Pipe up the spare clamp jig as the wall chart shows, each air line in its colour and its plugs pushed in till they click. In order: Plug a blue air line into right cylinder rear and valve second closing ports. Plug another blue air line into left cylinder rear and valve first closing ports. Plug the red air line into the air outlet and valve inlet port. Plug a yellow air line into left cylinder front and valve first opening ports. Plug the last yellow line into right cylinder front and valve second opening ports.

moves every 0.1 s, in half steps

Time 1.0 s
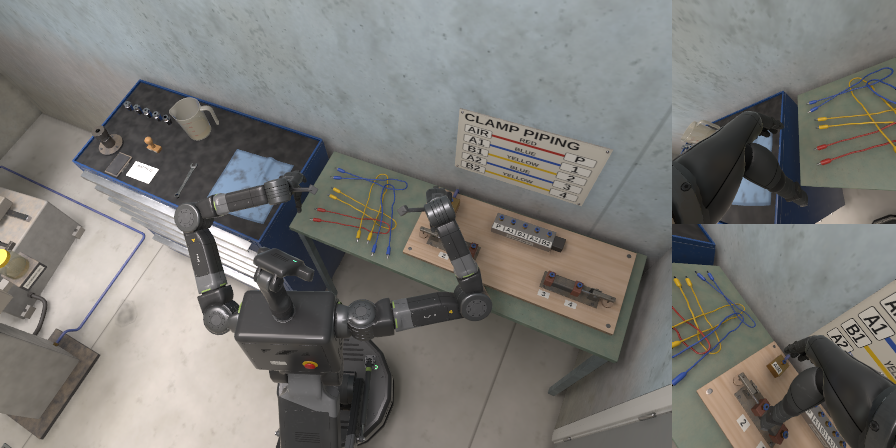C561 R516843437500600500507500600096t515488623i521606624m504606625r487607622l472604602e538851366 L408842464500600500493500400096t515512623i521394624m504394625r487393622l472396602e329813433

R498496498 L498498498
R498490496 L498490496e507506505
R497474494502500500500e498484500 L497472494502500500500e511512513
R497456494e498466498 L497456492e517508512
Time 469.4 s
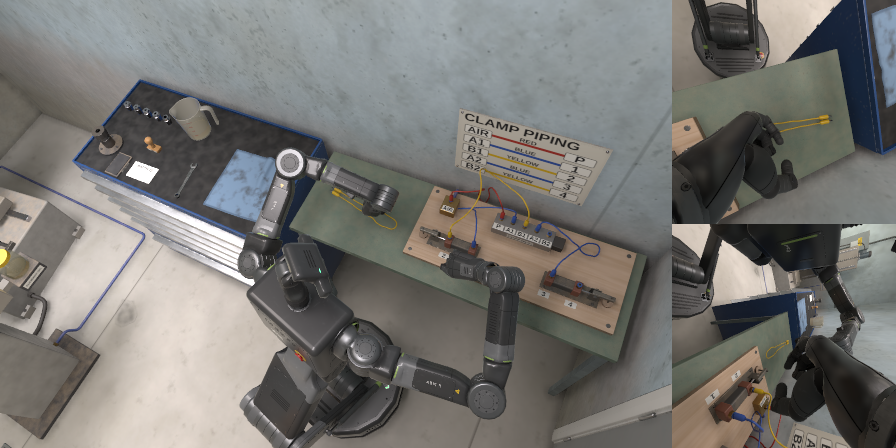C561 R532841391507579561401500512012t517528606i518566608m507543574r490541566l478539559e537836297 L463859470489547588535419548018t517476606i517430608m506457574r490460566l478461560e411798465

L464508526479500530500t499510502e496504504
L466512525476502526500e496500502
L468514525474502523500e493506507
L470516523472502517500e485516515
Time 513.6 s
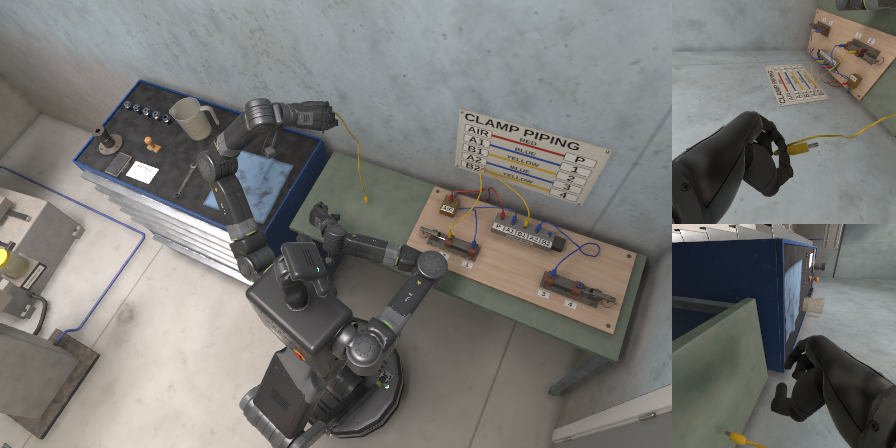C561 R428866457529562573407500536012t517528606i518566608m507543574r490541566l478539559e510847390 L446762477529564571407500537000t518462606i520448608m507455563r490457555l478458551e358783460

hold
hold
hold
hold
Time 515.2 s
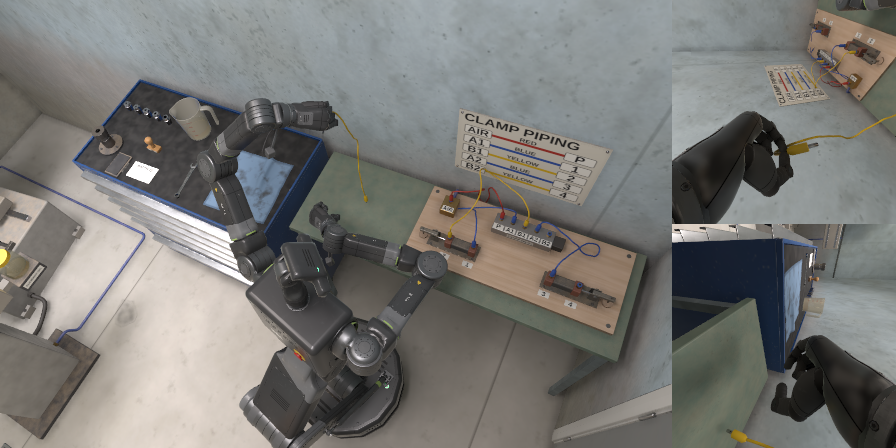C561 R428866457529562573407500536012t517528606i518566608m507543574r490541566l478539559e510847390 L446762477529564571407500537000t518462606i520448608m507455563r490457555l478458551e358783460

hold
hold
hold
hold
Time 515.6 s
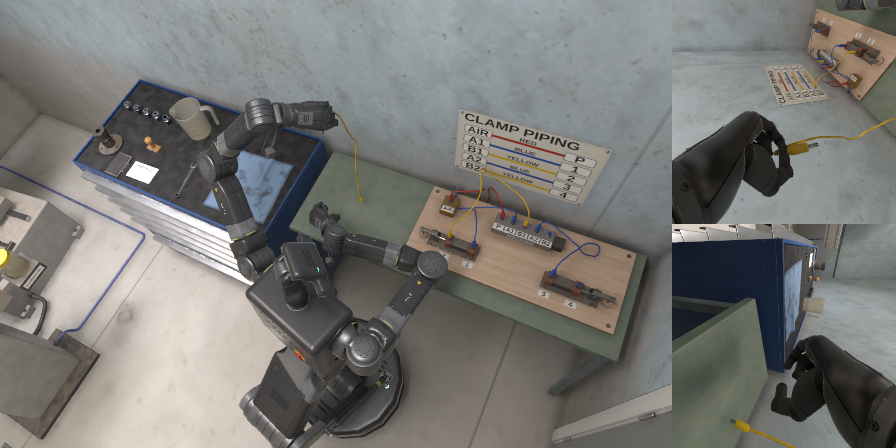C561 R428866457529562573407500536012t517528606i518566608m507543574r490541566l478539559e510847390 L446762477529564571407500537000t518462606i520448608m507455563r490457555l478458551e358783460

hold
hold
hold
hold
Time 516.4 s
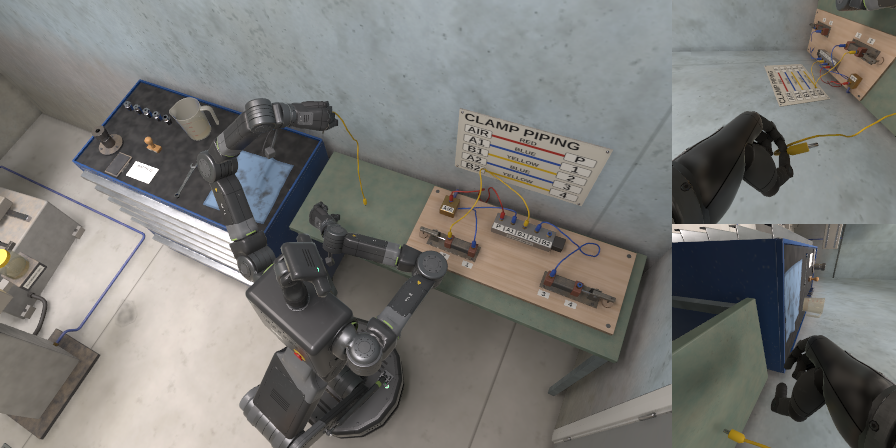C561 R428866457529562573407500536012t517528606i518566608m507543574r490541566l478539559e510847390 L446762477529564571407500537000t518462606i520448608m507455563r490457555l478458551e358783460

hold
hold
hold
hold
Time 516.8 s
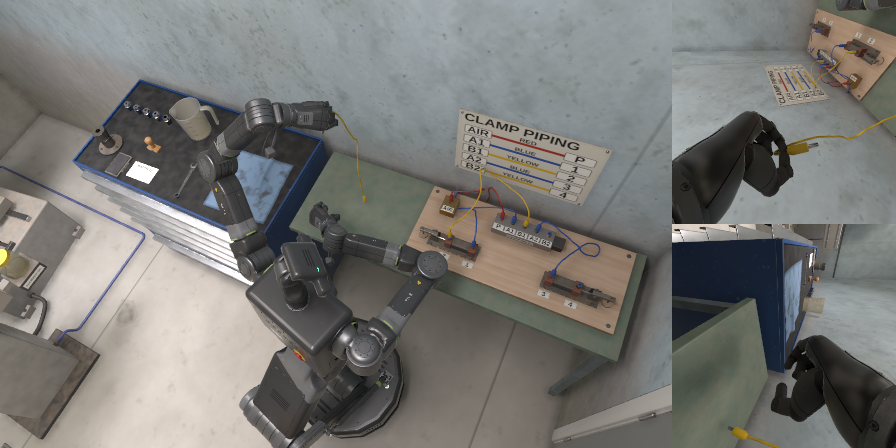C561 R428866457529562573407500536012t517528606i518566608m507543574r490541566l478539559e510847390 L446762477529564571407500537000t518462606i520448608m507455563r490457555l478458551e358783460

hold
hold
hold
hold
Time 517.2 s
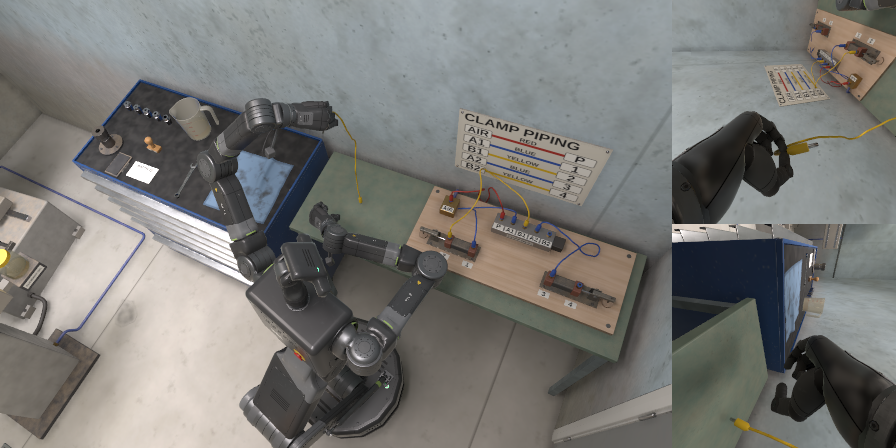C561 R428866457529562573407500536012t517528606i518566608m507543574r490541566l478539559e510847390 L446762477529564571407500537000t518462606i520448608m507455563r490457555l478458551e358783460

hold
hold
hold
hold
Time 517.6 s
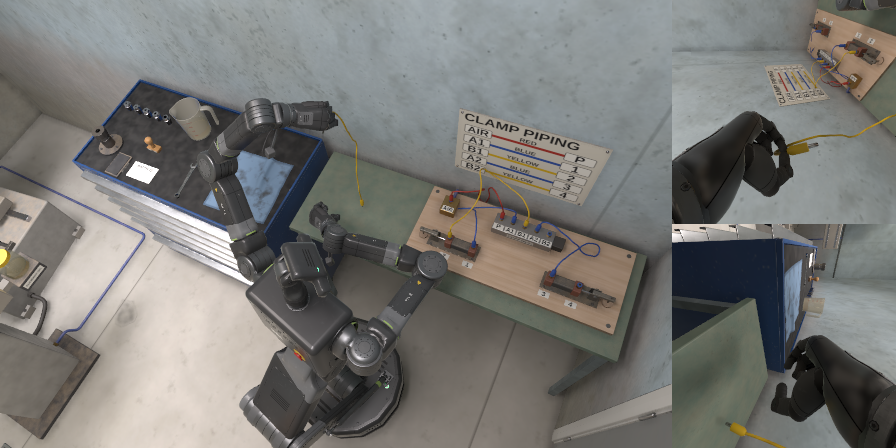C561 R428866457529562573407500536012t517528606i518566608m507543574r490541566l478539559e510847390 L446762477529564571407500537000t518462606i520448608m507455563r490457555l478458551e358783460

hold
hold
hold
hold
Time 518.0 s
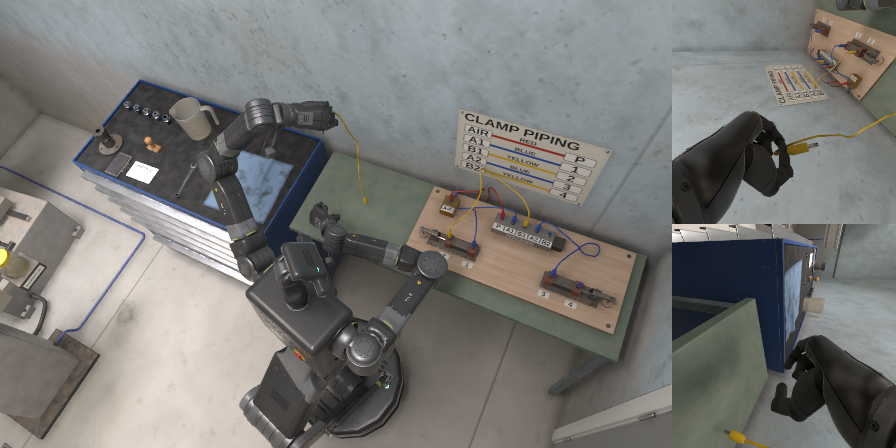C561 R428866457529562573407500536012t517528606i518566608m507543574r490541566l478539559e510847390 L446762477529564571407500537000t518462606i520448608m507455563r490457555l478458551e358783460

hold
hold
L496500500
L488504505
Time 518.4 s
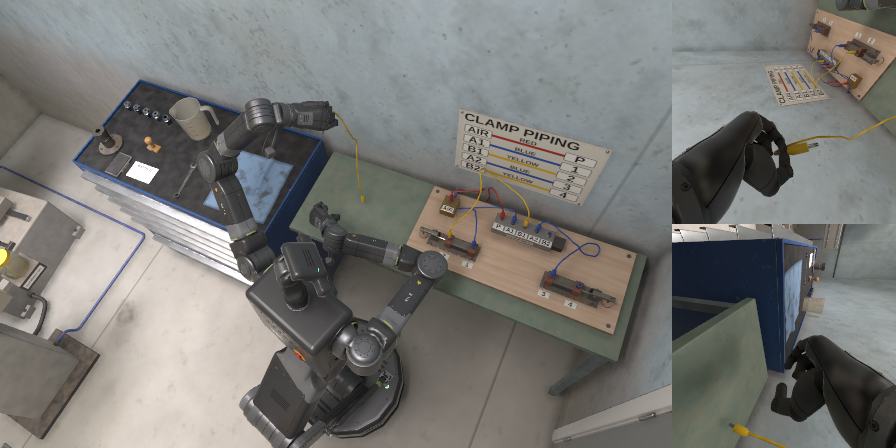C561 R428866457529562573407500536012t517528606i518566608m507543574r490541566l478539559e510847390 L446762477529564571407500537000t518462606i520448608m507455563r490457555l478458551e357783460

L477508514
L470512521
L466516525
L468516523
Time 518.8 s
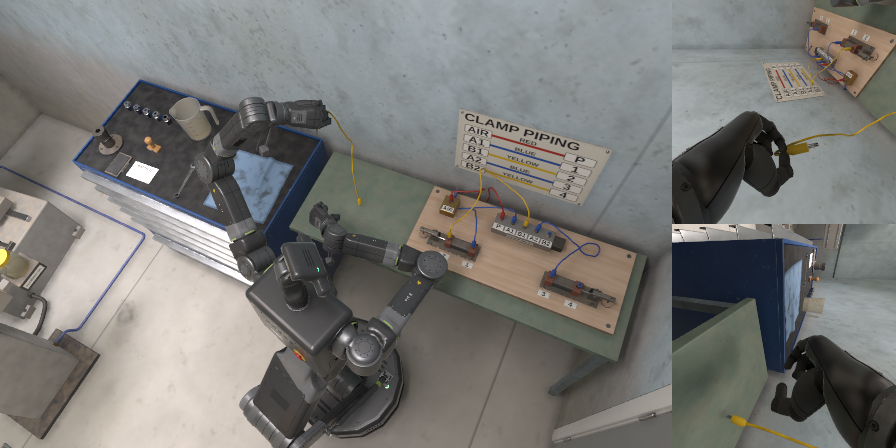C561 R428866457529562573407500536012t517528606i518566608m507543574r490541566l478539559e510847390 L440765482529564572407500537000t518462606i520448608m507455563r490457555l478458551e353788462

L475516516
L485516510
L495514509
L500512516
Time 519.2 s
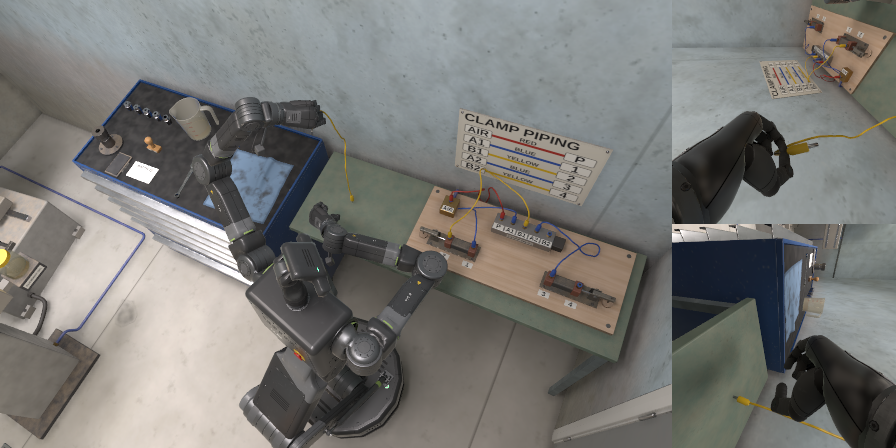C561 R428866457529562573407500536012t517528606i518566608m507543574r490541566l478539559e510847389 L436769485529564572407500537000t518462606i520448608m507455563r490457555l478458551e349792464

L501508530
L502504542
L503502548
L502500544
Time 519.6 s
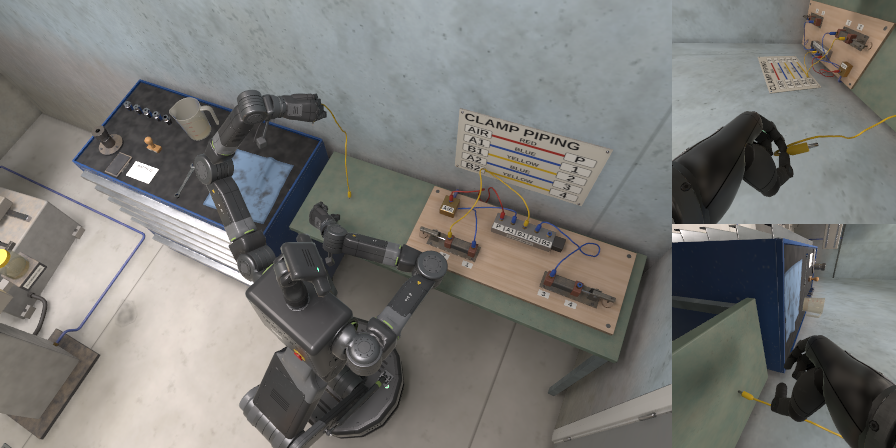C561 R428866457529562573407500536012t517528606i518566608m507543574r490541566l478539559e510847389 L436771494529564571407500537000t518462606i520448608m507455563r490457555l478458551e350794466

L501500532e502500502
L502498520
hold
hold
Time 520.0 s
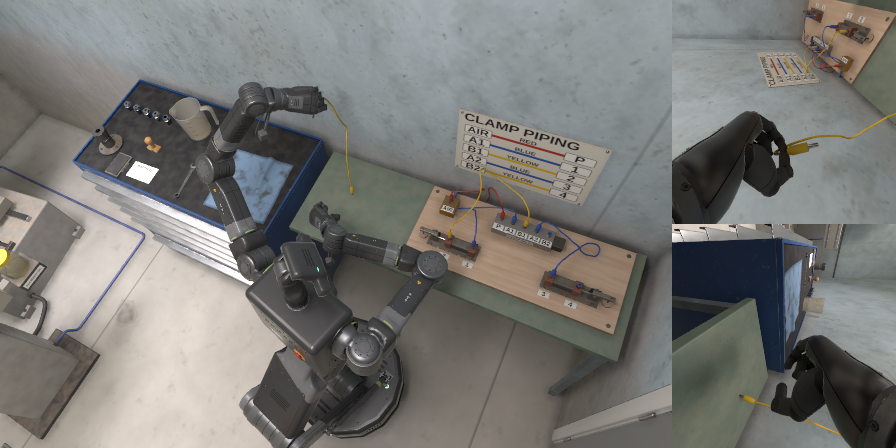C561 R428866457529562573407500536012t517528606i518566608m507543574r490541566l478539559e510847389 L436771500529564571407500537000t518462606i520448608m507455563r490457555l478458551e351794466

hold
hold
hold
hold
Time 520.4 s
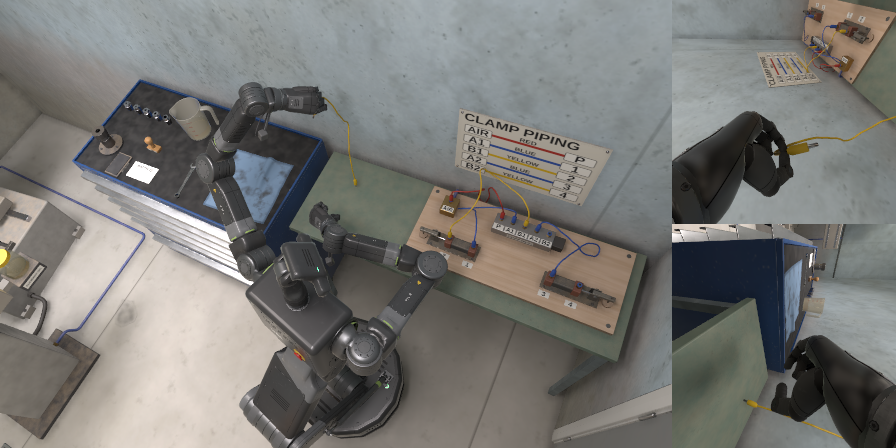C561 R428866457529562573407500536012t517528606i518566608m507543574r490541566l478539559e510847389 L436771500529564571407500537000t518462606i520448608m507455563r490457555l478458551e351794466

hold
hold
hold
hold
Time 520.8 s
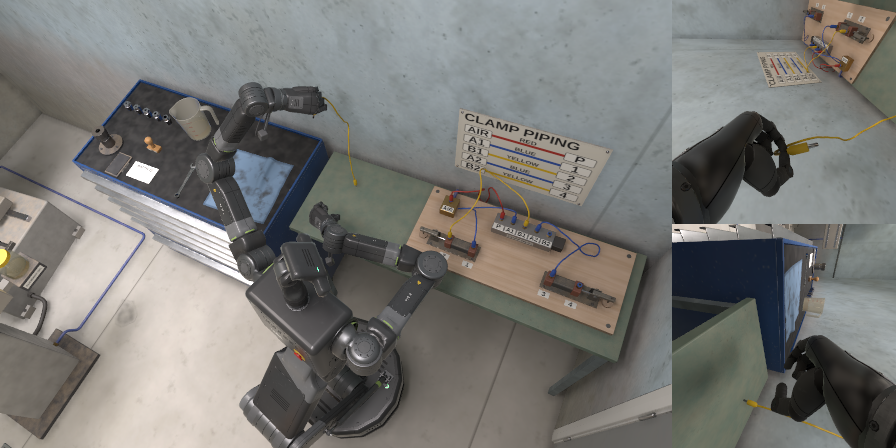C561 R428866457529562573407500536012t517528606i518566608m507543574r490541566l478539559e510847389 L436771500529564571407500537000t518462606i520448608m507455563r490457555l478458551e351794466

hold
hold
hold
L499494492
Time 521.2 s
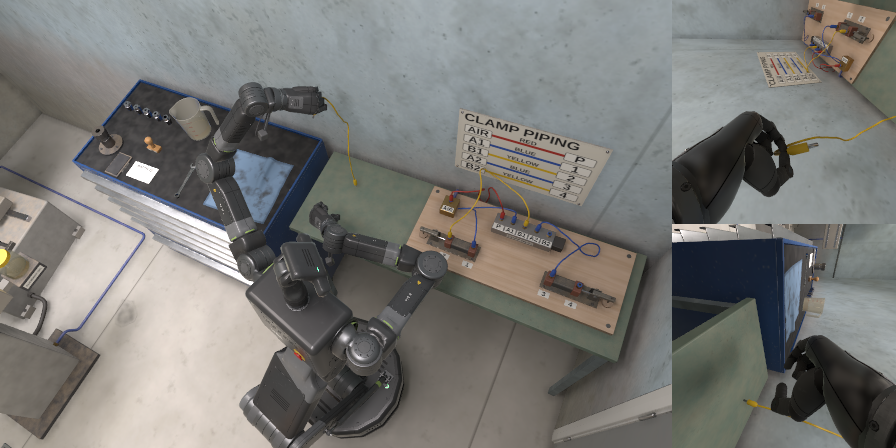C561 R428866457529562573407500536012t517528606i518566608m507543574r490541566l478539559e510847389 L436771500529564571407500537000t518462606i520448608m507455563r490457555l478458551e351794466

R500496498500502500500 L499490488
L500482478
R498496496 L499478470
R500496496502500500500 L498472462
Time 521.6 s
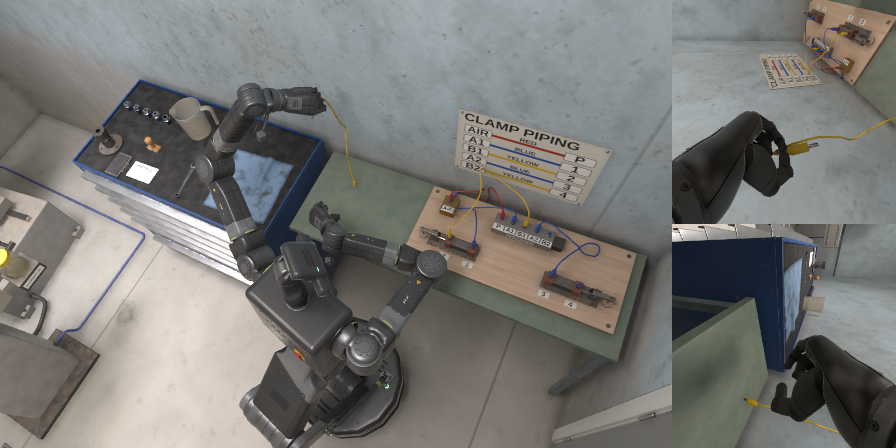C561 R428866458529562573407500537012t517528606i518566608m507543574r490541566l478539559e509847390 L436768496529564572407500537000t518462606i520448608m507455563r490457555l478458551e351792465

L500468458
R500496498 L500468458
L502470458
L508474461
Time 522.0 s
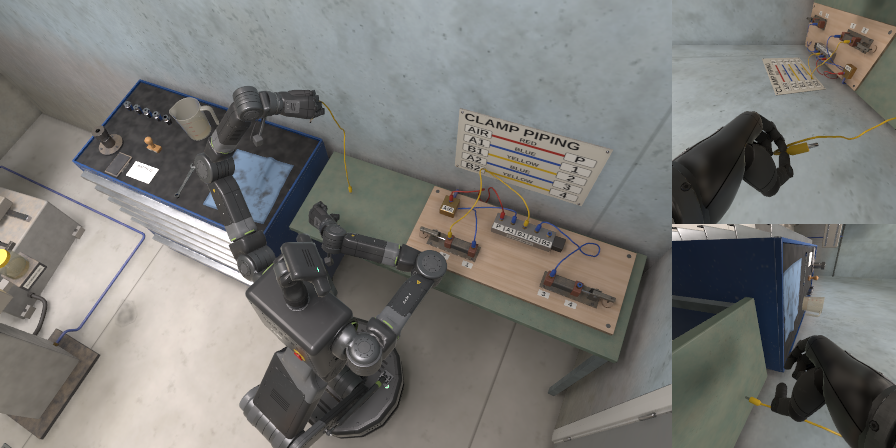C561 R428866457529561573407500537012t517528606i518566608m507543574r490541566l478539559e509847390 L436763489529564572407500537000t518462606i520448608m507455563r490457555l478458551e353788463

L516480460
L525488463e511480489
L533494465
L531502471
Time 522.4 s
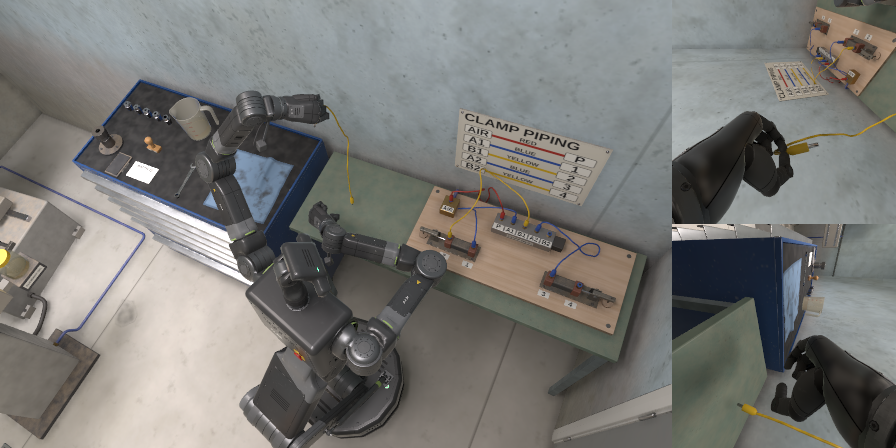C561 R428865458529561573407500537012t517528606i518566608m507543574r490541566l478539559e509847390 L441760481529564571407500537000t518462606i520448608m507455563r490457555l478458551e356784461

L528512475
L518524482
L511532489500500500500
L504538496
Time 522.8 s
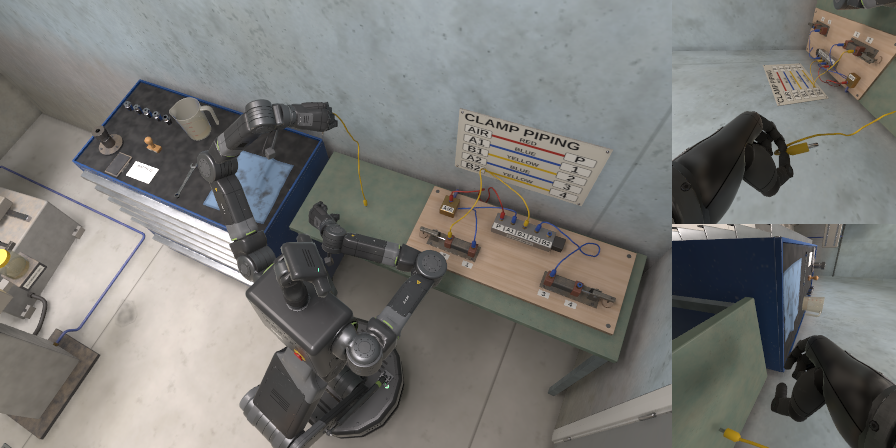C561 R428866458529561573407500537012t517528606i518566608m507543574r490541566l478539559e509847390 L445765478528564572407500537000t518462606i520448608m507455563r490457555l478458551e356785462

L502540500
L501534510
L502526520e487516507
L501518534
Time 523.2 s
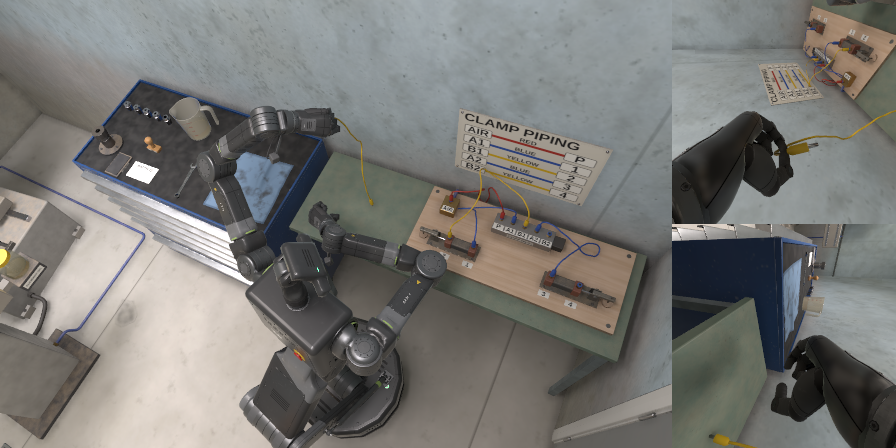C561 R428866458529561573407500537012t517528606i518566608m507543574r490541566l478539559e509847390 L446772480528564572407500537000t518462606i520448608m507455563r490457555l478458551e354789464

L502508542
L502504544
L502500540
L501498526
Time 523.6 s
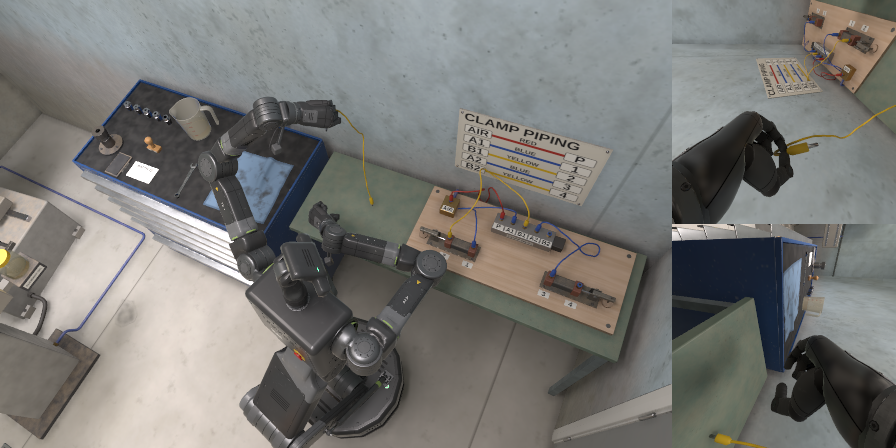C561 R428866458529561573407500537012t517528606i518566608m507543574r490541566l478539559e509847390 L446774490528564571407500537000t518462606i520448608m507455563r490457555l478458551e354792466

L501498514
L500498504
hold
hold
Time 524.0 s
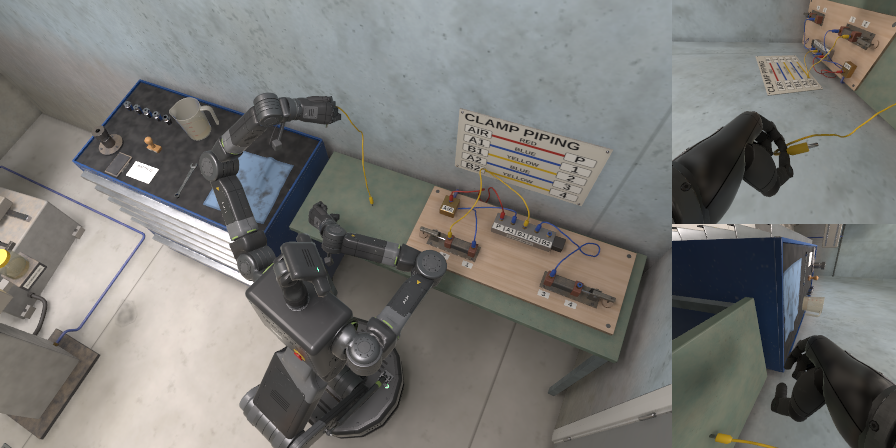C561 R428866458529561573407500537012t517528606i518566608m507543574r490541566l478539559e509847390 L446775493528564571407500537000t518462606i520448608m507455563r490457555l478458551e354792466

hold
hold
R508502499500498500500
R520508504502496498500
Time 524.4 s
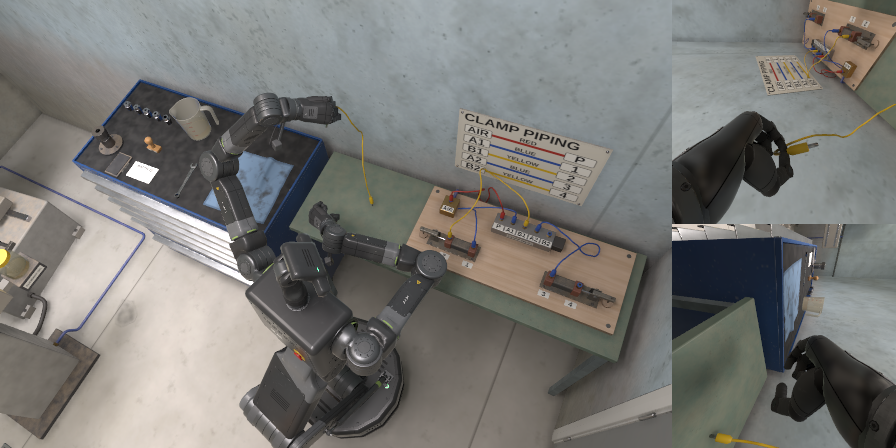C561 R428866458529561573407500537012t517528606i518566608m507543574r490541566l478539559e510847389 L446775493528564571407500537000t518462606i520448608m507455563r490457555l478458551e354792466

R537518510502490498500
R552524515502484496500
R570534519504480496500
R581540524504478496500
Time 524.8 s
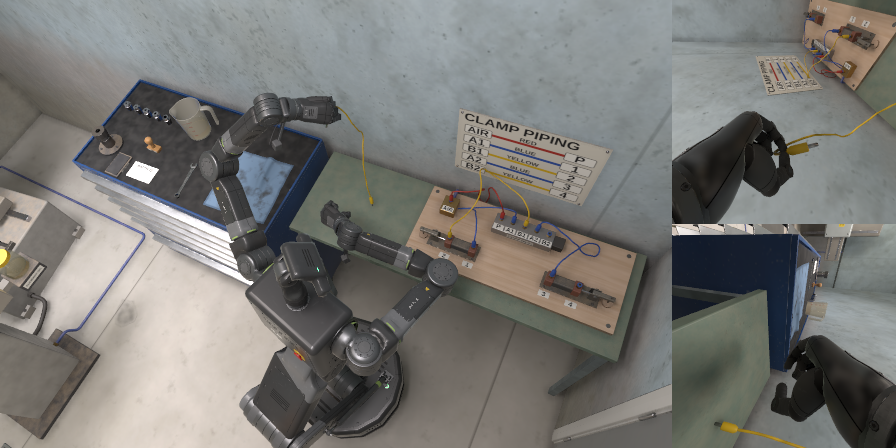C561 R439871462523559577404502527012t517528606i518566608m507543574r490541566l478539559e519848381 L446775493528564571407500537000t518462606i520448608m507455563r490457555l478458551e354792466

R585542526503476494500
R583540526503474494500
R575538529504478496500
R563534532504482496500
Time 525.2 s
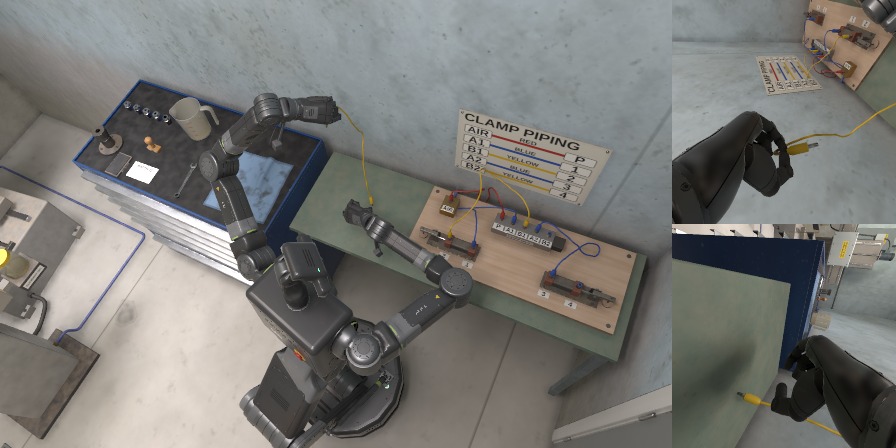C561 R454880467513557581401506511012t517528606i518566608m507543574r490541566l478539559e527842372 L446775492528564571407500537000t518462606i520448608m507455563r490457555l478458551e354793466

R548528536502486496500e497454508
R534520539502492498500e490482517
R513514533e486510519
R505512526e486522517
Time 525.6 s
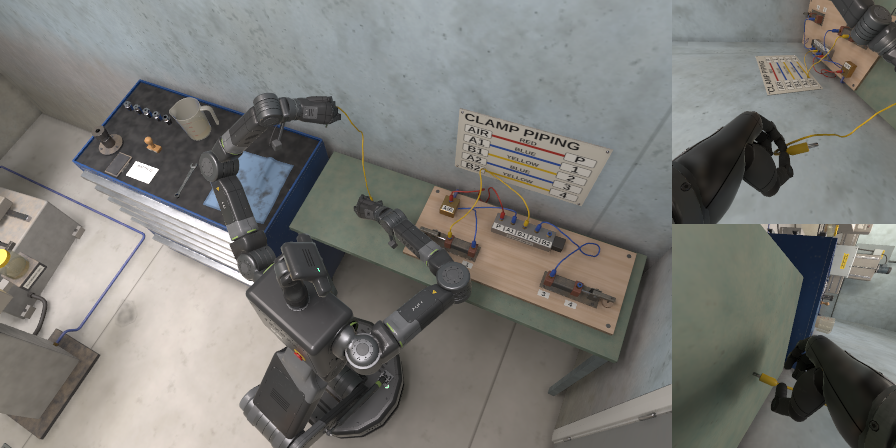C561 R463886476507556583400508504012t517528606i518566608m507543574r490541566l478539559e525837375 L446775493528564571407500537000t518462606i520448608m507455563r490457555l478458551e354793466

R502504518e489518513
R499504510e493514509
Re496506504
R500498500
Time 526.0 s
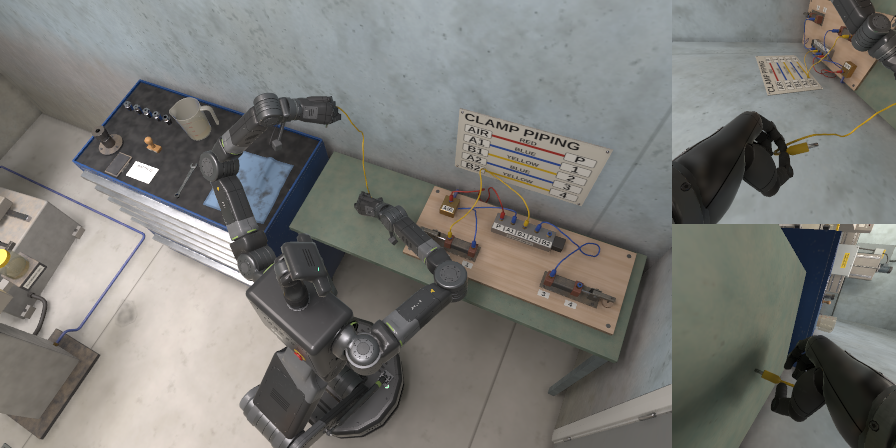C561 R463887480507556583400508503012t517528606i518566608m507543574r490541566l478539559e524840377 L446775493528564571407500537000t518462606i520448608m507455563r490457555l478458551e354793466

hold
hold
hold
hold
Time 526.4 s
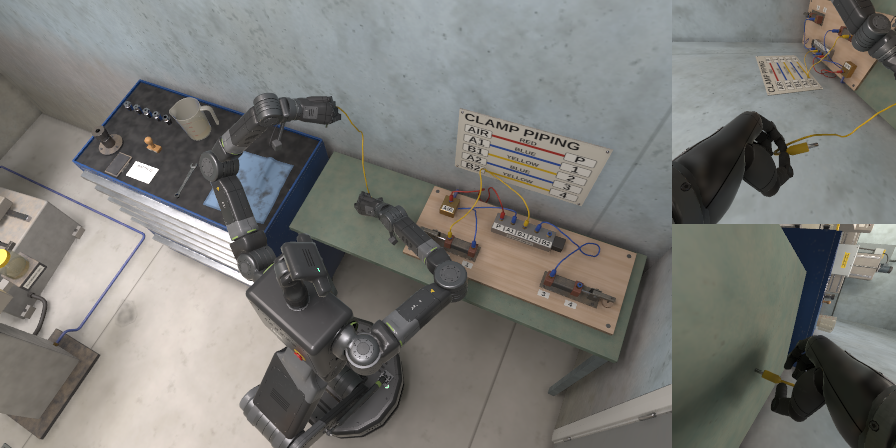C561 R463887480507556583400508503012t517528606i518566608m507543574r490541566l478539559e524840377 L446775492528564571407500537000t518462606i520448608m507455563r490457555l478458551e354793466

hold
R498496496
hold
hold
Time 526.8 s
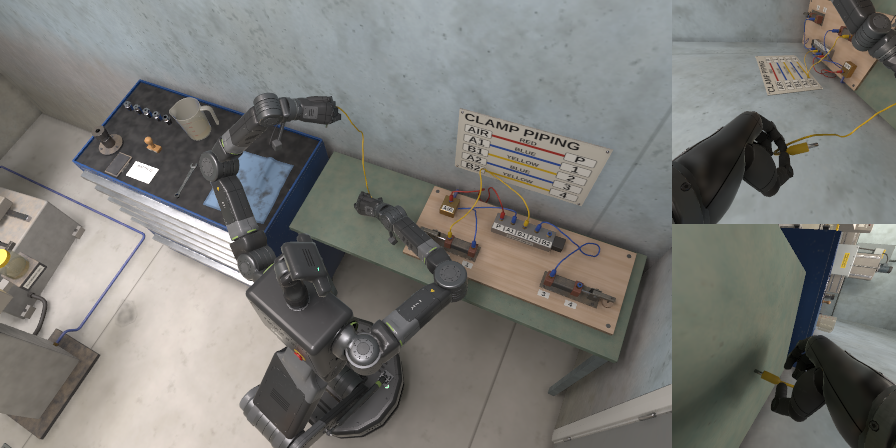C561 R463887480507556583400508503012t517528606i518566608m507543574r490541566l478539559e524840377 L446775493528564571407500537000t518462606i520448608m507455563r490457555l478458551e354793466

R500498498
hold
R500498500
R500498502
R501498508
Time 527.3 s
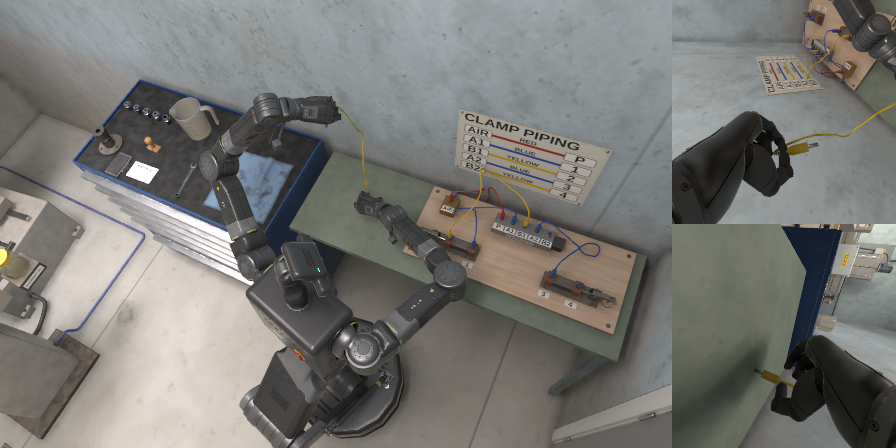C561 R463887481507556583400508503012t517528606i518566608m507543574r490541566l478539559e524840377 L446775493528564571407500537000t518462606i520448608m507455563r490457555l478458551e354793466

R501498514
R502500516498498500500 Li502511493
R502498518
R502498516t500503500i500497500
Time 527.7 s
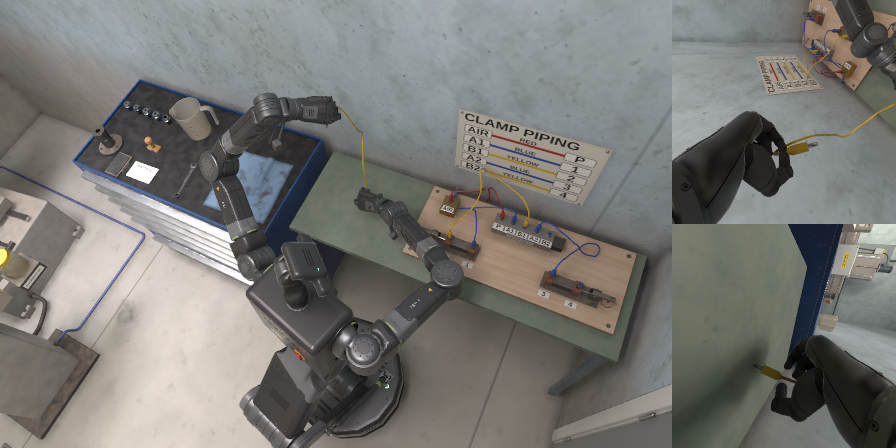C561 R463888485506556582400508502012t517528606i518566608m507543574r490541566l478539559e521844379 L446775493528564571407500537000t517462606i519448609m507455563r490457555l478458551e354793466

R501498512t500503499i500495498m500500499r500500499
R503498506t501500500i500498500m499500500r500499500
Rt500500499i500498499
Rt501506497i501493497m500500498r500500498l501500498
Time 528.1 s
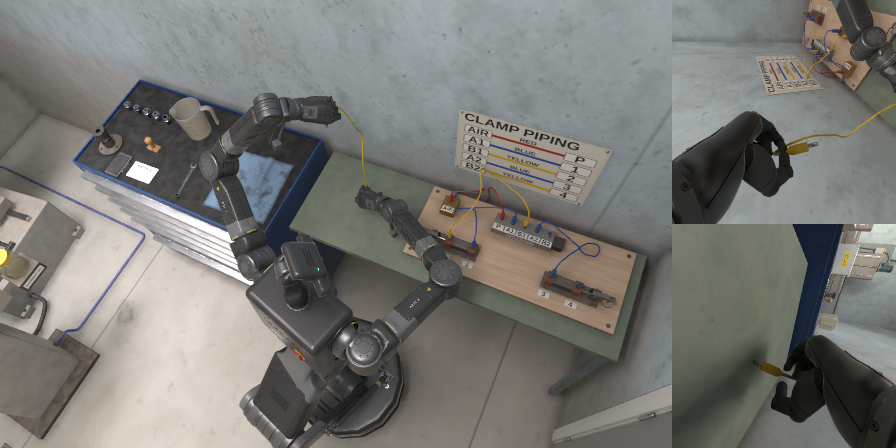C561 R463888486506556582400508502009t518529606i518563607m506543574r490540566l478539559e520845380 L446775493528564571407500537000t517462606i519448609m507455563r490457555l478458551e354793466

Rt500504501i500497501m500500501r500501500l501500500
Rt500503501i500497501
Rt500502502i500498502r500500501
Ri501496500
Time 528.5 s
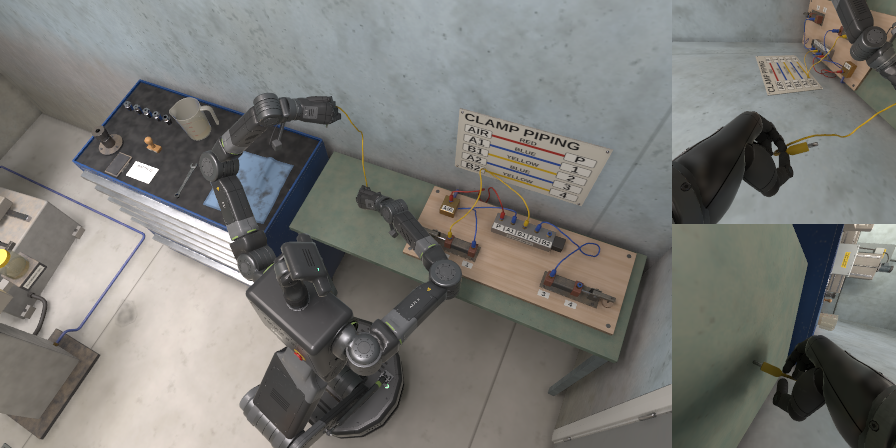C561 R463888486506556582400508502001t518535606i518558608m506543574r490540566l479539559e520845380 L446775492528564571407500537000t517462606i519448609m507455563r490457555l478458551e354793466

Rt500503500i501495500
Rt500503500i501495500
Rt500503500i500495500
Rt500503500i500495500
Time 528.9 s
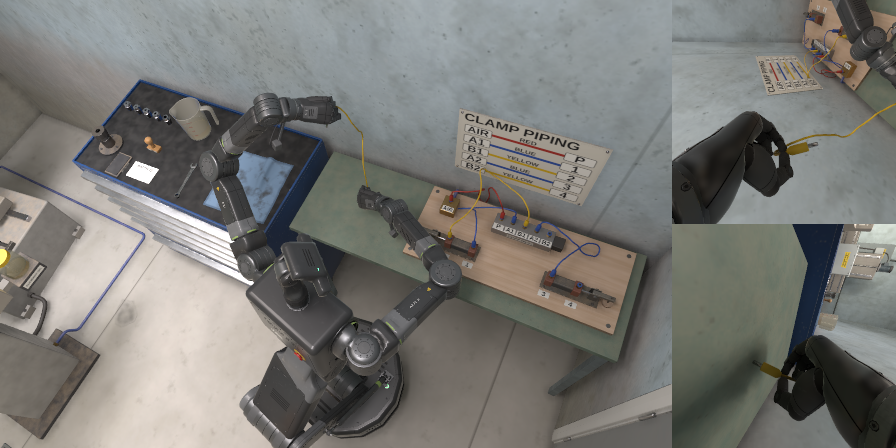C561 R463888486506556582400508502000t518536607i519554609m506543574r490540566l479539559e520845380 L446775493528564571407500537000t517462606i519448609m507455563r490457555l478458551e354793466

Ri501495499
Ri501497499
Rt501510494i502491494m500500498r500500499l500500499
Rt502518489i503484488m500500497r500500497l500500497
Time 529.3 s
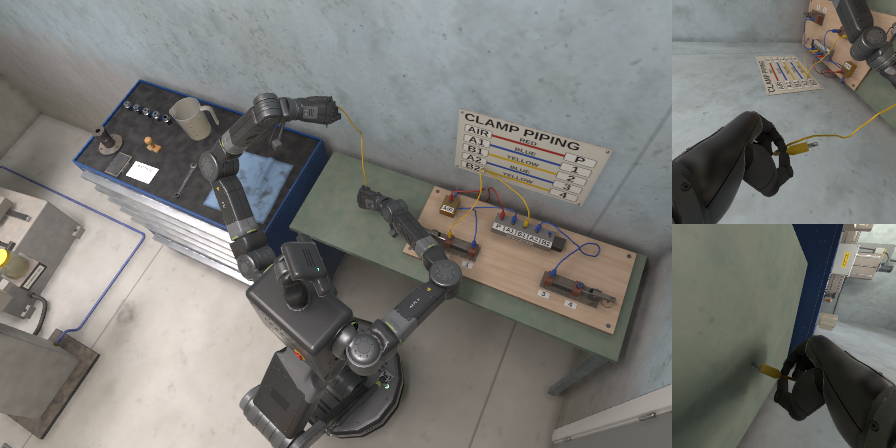C561 R463888486506556582400508502000t518537607i519552608m506543573r490540565l479539559e520845380 L446775493528564571407500537000t517462606i519448609m507455563r490457555l478458551e354793466

Rt502516490i503485490m500500497
Rt501511493i502489493m500500497r500500497
Rm500500497r500500497l501501498
Rm500500497l501501498
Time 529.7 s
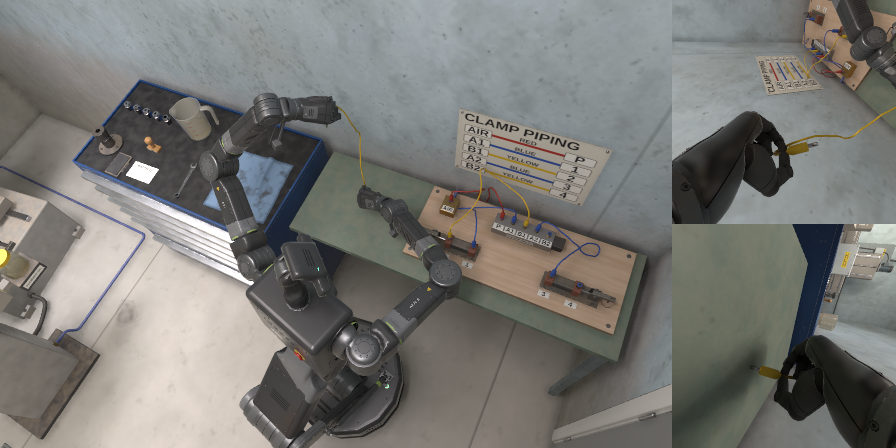C561 R463888486506556582400508502000t518537607i520552608m506543570r490540561l479540556e520845380 L446775493528564571407500537000t517462606i519448609m507455563r490457555l478458551e354793466

Rm500500497r500500497l501501498
Rm500500497r500500497l500500498
R500494498m500500497l500500498
R498484500m500500497r500501497l500500498
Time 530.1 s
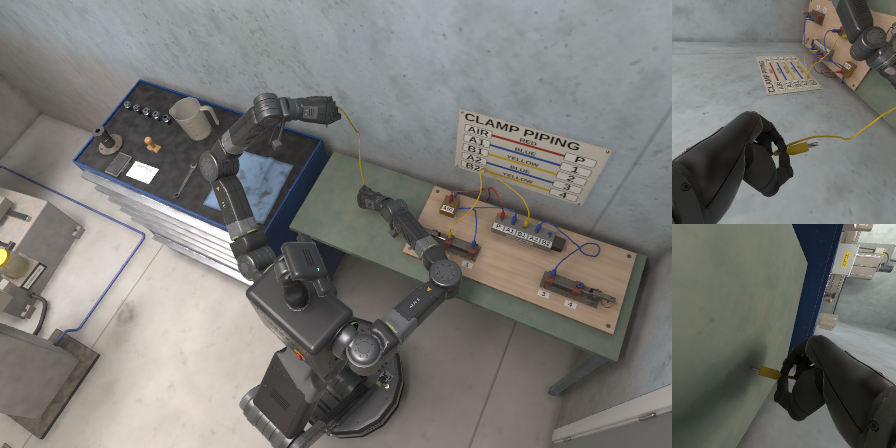C561 R463887486506556582400508502000t518537607i520552608m506544566r490540559l479540553e520845380 L446775493528564571407500537000t517462606i519448609m507455563r490457555l478458551e354793466

R498474504m500500497l500501498
R499470506m500501498e495478509
R499470506r499501499e495478509
R498480502m500501499l500501499e497488506
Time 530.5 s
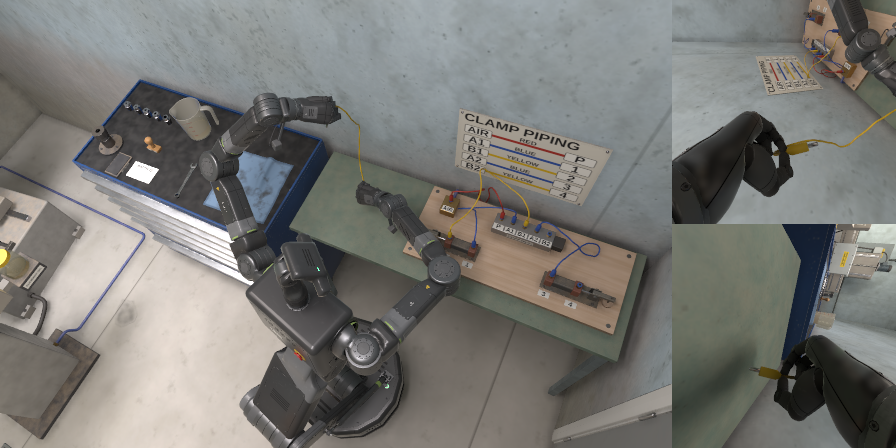C561 R463882488506556582400508502000t518537607i520552608m506544563r490541557l479541551e519841382 L446775493528564571407500537000t517462606i519448609m507455563r490457555l478458551e354792466

Rr499502499e498498502
hold
hold
hold
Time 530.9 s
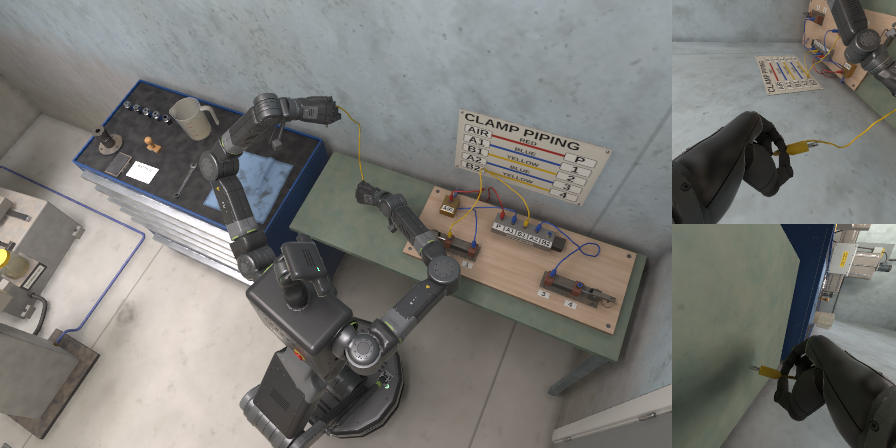C561 R463881488506556582400508502000t518537607i520552608m506545563r490543556l478542551e519841382 L446775492528564571407500537000t518462606i519448609m507455563r490457555l478458551e354792466

hold
hold
R500486498 L503502492
R502474496 L505508489502500498500
R503456492 L507512487504500496500
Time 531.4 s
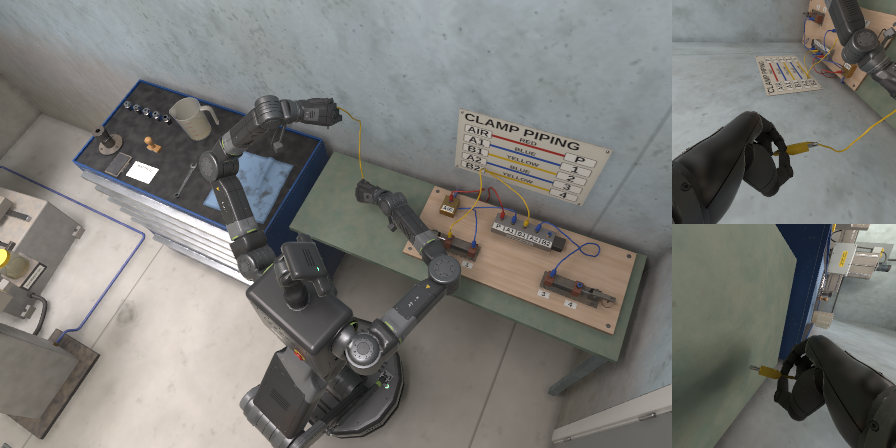C561 R463878488506556582400508503000t518537607i520552608m506545563r490543556l478542551e520839382 L447776492529563572407500537000t517462606i519448609m507455563r490457555l478458551e354793467

R509444485502502500500 L508514483504500496500
R519434472504504502500 L512520479504502496500
R530430459504504504500e534458456 L516528476505502493500
R541434446507506505500e542458440 L519536472505500491500
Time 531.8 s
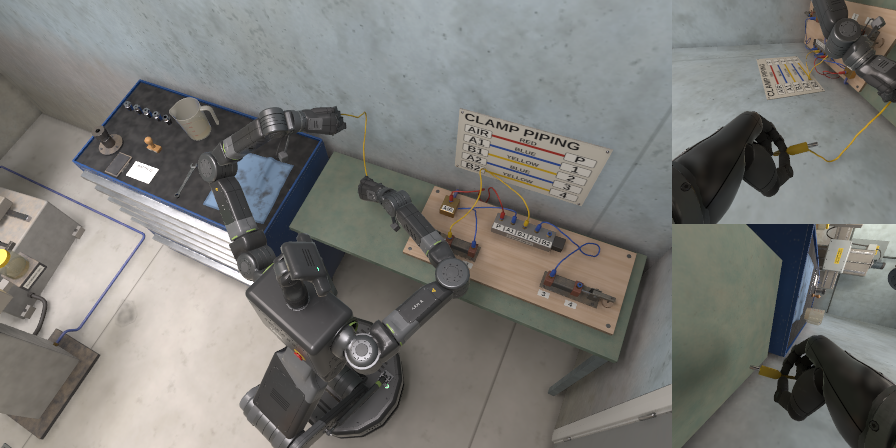C561 R468864482508554584400506505000t518537607i520552608m506545563r490543556l478542551e525832376 L450782488532559574407503538000t517462606i519448609m507455563r490457555l478458551e352796468

R550438435509508505500t501513493 L521540470505502491500
R553444428509508505500 L521542468507502489500e482518502
R555442426509508505500t501515491i502487491 L523544466507502489500
R553444428509508505500t502517489i503485489 L523546466507502489500
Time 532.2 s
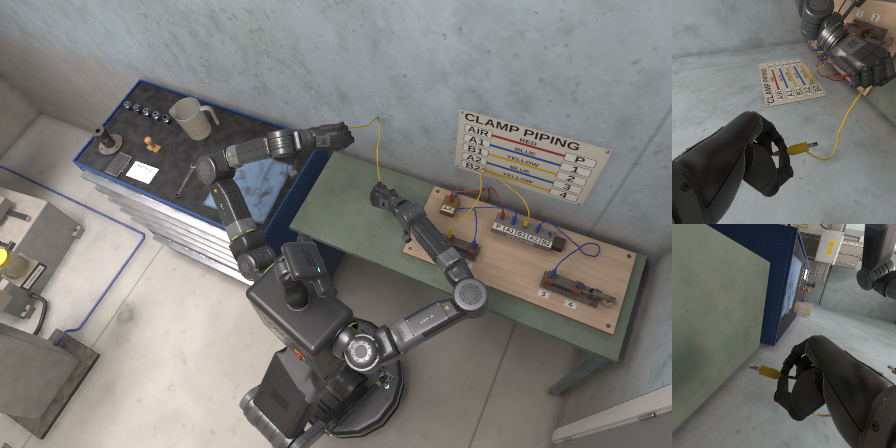C561 R480852467511549587401501512000t518537607i519552608m506545563r490543556l478542551e535825358 L455791482537553576408508539000t517462606i519448609m507455563r490457555l478458551e348800468

R553444428511508505500t502519488i503483488e529490411 L523548466507502489500
R555446428509508505500t502521486i504482486e525494407 L523548466509502489500
R555444428509508505500t503522485i505480485e519498408 L523546466509502489500
R555446428509508505500e513504410 L525546465507502489500
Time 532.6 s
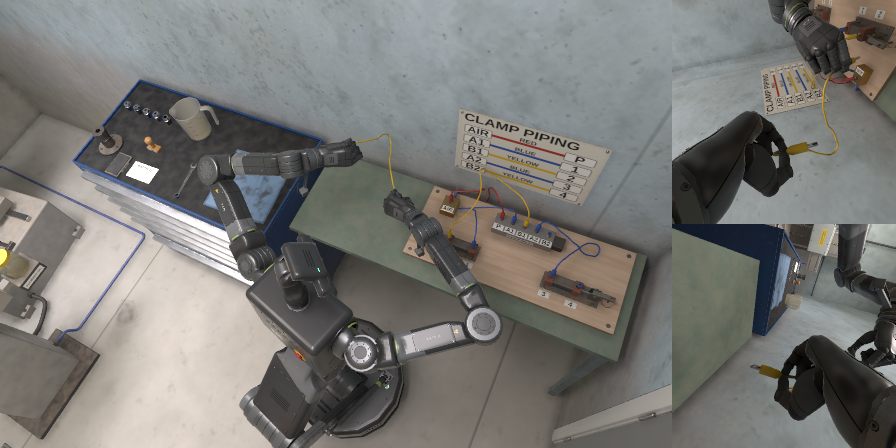C561 R491842454514544589402497517000t518538606i519552607m506545563r490543556l478542551e540824339 L459800476541546579409512540000t517462606i519448609m507455563r490457555l478458551e348803470

R555444428511508505500e509512409 L525546467507502489500
R553444430509508505500e504512413 L523544470507502491500
R553446430509508505500e498512418 L519542470507502491500
R553444430509508505500e494512418 L517538472507502491500
